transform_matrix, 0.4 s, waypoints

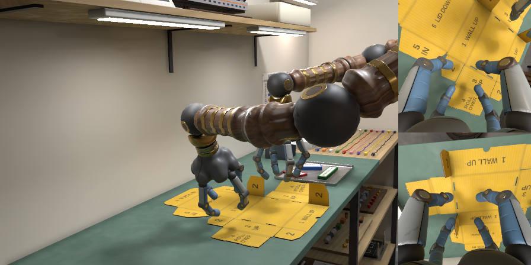R 691 -68 105, -2 1 -100, 76 65 0, 80, tips 0 -50 179, 49 0 179, 0 50 179, -49 0 179. L 766 164 75, -3 -46 -89, -24 -86 46, 79, tips 0 49 179, 50 0 179, 0 -49 178, -49 0 179. Base. Camera 203 1202 472, 52 -84 -17, -85 -53 -3
right matrix: -0.646 0.763 -0.018 0.691 0.763 0.646 0.014 -0.068 0.022 -0.005 -1.000 0.105; gripper: 0.080; thumb: 0.000 -0.050 0.179; index: 0.049 0.000 0.179; middle: 0.000 0.050 0.179; ring: -0.049 0.000 0.179
left matrix: 0.970 -0.242 -0.031 0.766 -0.229 -0.856 -0.463 0.164 0.085 0.456 -0.886 0.075; gripper: 0.079; thumb: 0.000 0.049 0.179; index: 0.050 0.000 0.179; middle: 0.000 -0.049 0.178; ring: -0.049 0.000 0.179
base: 0.000 0.000 0.000

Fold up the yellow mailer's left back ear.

right matrix: -0.658 0.753 -0.016 0.689 0.753 0.658 0.010 -0.051 0.018 -0.005 -1.000 0.036; index: 0.050 0.000 0.179; middle: 0.000 0.050 0.178; ring: -0.050 0.000 0.179
left matrix: 1.000 -0.007 -0.004 0.796 -0.008 -0.868 -0.496 0.167 0.000 0.496 -0.868 0.054; thumb: 0.000 0.048 0.178; ring: -0.050 0.000 0.179
